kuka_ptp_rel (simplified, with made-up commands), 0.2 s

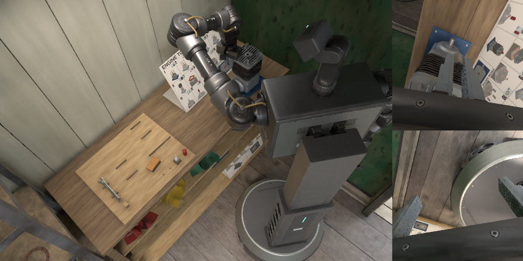R joints 17 28 -123 57 0 -25 -136, 106 -322 537, 0 0 -100, -97 26 0, 110. L joints 110 27 -115 106 -71 13 124, 516 211 1131, 0 0 -100, 68 74 0, 12. Torso joints 892. Base. Camera -557 420 2332, 52 0 -85, -15 -98 -9

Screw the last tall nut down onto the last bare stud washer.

R: PTP_REL {A1 -0.04, A2 -0.02, A3 -0.01, A4 -0.13, A5 0.06, A6 0.11, A7 -0.01}
L: PTP_REL {A1 1.45, A2 -8.07, A3 -0.65, A4 -7.60, A5 0.94, A6 4.56, A7 10.30}
L: GRIP(8.8)
